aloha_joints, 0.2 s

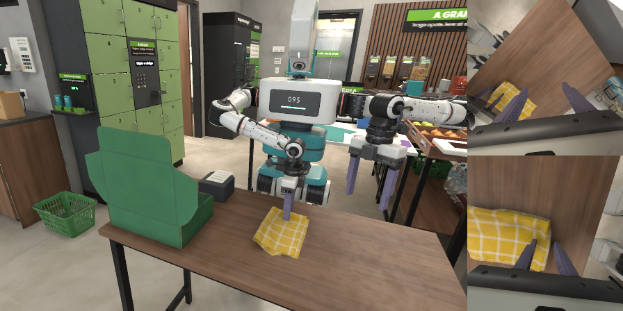R joints 86 0 -107 91 86 -74 0, 369 66 17, 0 0 -100, -100 -3 0, 45. L joints 97 59 -88 105 93 -95 13, 459 293 192, 6 0 -100, 56 83 4, 90. Torso joints 403. Base. Camera 1186 205 558, -85 -38 -36, -42 91 2
[1.701, 1.024, -1.533, 1.836, 1.630, -1.661, 0.222, 0.70, 1.507, 0.000, -1.859, 1.586, 1.500, -1.283, 0.008, 0.35, 0.403, 0.000, 0.000, 0.000]

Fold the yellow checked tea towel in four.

[1.700, 1.024, -1.533, 1.836, 1.630, -1.660, 0.222, 0.70, 1.503, -0.001, -1.862, 1.582, 1.497, -1.281, 0.007, 0.30, 0.403, 0.000, 0.000, 0.000]
